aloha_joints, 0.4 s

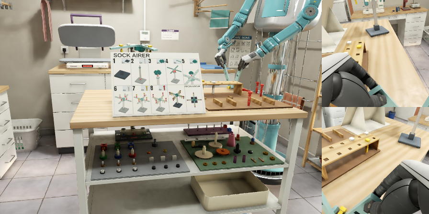R joints 24 8 -38 42 54 -22 7, 462 -77 1028, -11 50 -86, 99 2 -11, 0, tips 16 40 124, 17 52 125, 6 45 62. L joints 24 9 -43 40 79 -15 -11, 466 79 1030, -4 -56 -83, -100 1 4, 0, tips 16 -40 123, 17 -53 124, 7 -45 63. Torso joints 729. Base. Camera 1676 1218 1208, -47 -84 -27, -88 48 2
[0.424, 0.164, -0.756, 0.697, 1.377, -0.270, -0.189, 0.00, 0.016, -0.040, 0.123, 0.017, -0.053, 0.124, 0.007, -0.045, 0.063, 0.418, 0.132, -0.669, 0.736, 0.951, -0.393, 0.124, 0.00, 0.016, 0.040, 0.124, 0.017, 0.052, 0.125, 0.006, 0.045, 0.062, 0.729, 0.000, 0.000, 0.000]

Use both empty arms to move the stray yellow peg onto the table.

[0.414, 0.190, -0.740, 0.718, 1.409, -0.289, -0.222, 0.00, 0.021, -0.065, 0.112, 0.022, -0.027, 0.110, 0.007, -0.045, 0.063, 0.412, 0.154, -0.665, 0.754, 0.981, -0.402, 0.101, 0.00, 0.021, 0.071, 0.107, 0.021, 0.029, 0.114, 0.006, 0.045, 0.062, 0.729, 0.000, 0.000, 0.000]
